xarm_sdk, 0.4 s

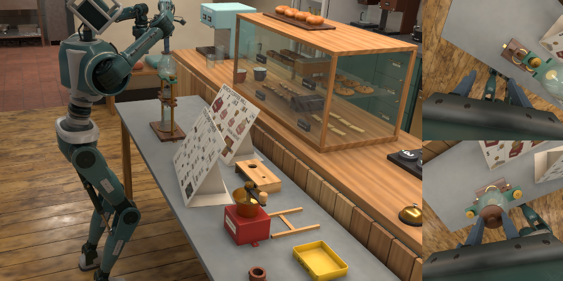R 434 92 451, 2 -2 -100, -29 -96 1, 38. L 373 282 408, 0 0 -100, 24 -97 0, 69. Base. Camera -421 -1993 982, 43 80 -42, 89 -46 3
right.set_servo_cartesian([433.6, 91.8, 451.0, 179.4, -1.3, -16.9])
right.set_gripper_position(295)
left.set_servo_cartesian([372.7, 281.8, 408.0, 179.9, 0.0, 13.9])
left.set_gripper_position(535)
base.move(0.0, 0.0, 0.0)

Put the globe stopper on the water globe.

right.set_servo_cartesian([432.8, 88.1, 477.6, 179.4, -1.3, -16.9])
left.set_servo_cartesian([372.7, 281.6, 408.1, 179.8, -0.1, 13.9])
